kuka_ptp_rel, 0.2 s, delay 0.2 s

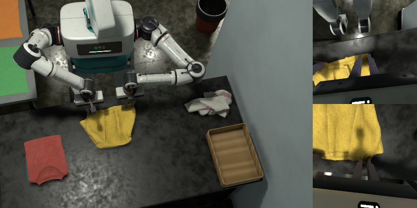R joints 133 11 -134 122 -60 45 77, 335 -70 18, 0 0 -100, 7 -100 0, 17. L joints 87 40 -89 131 87 -91 -85, 318 122 17, 0 0 -100, -7 100 0, 22. Torso joints 199. Base. Camera 1182 7 1882, -41 12 -90, 13 99 7

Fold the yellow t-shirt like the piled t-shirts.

R: PTP_REL {A1 -0.14, A2 -0.15, A3 -0.08, A4 -0.04, A5 -0.13, A6 -0.15, A7 0.12}
R: GRIP(16.7)
L: PTP_REL {A1 -0.19, A2 0.01, A3 -0.15, A4 -0.03, A5 -0.27, A6 0.12, A7 -0.04}
L: GRIP(17.1)
